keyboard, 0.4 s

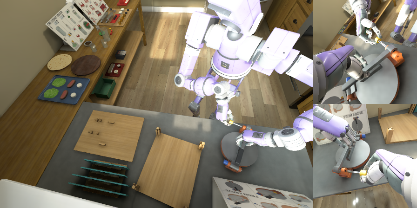R 385 829 403, 63 76 -16, -55 29 -78, 7, tips 15 31 124, 15 62 125, 7 45 63, -10 43 56. L 414 812 268, -7 99 -10, 82 0 -58, 11, tips 15 -33 124, 21 -60 125, 4 -59 125, -13 -58 121. Base. Camera 1654, -6 83 55, 100 7 0

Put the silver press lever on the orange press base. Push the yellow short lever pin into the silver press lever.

R> d7 s4 q1 l1 x7 L> f14 x11
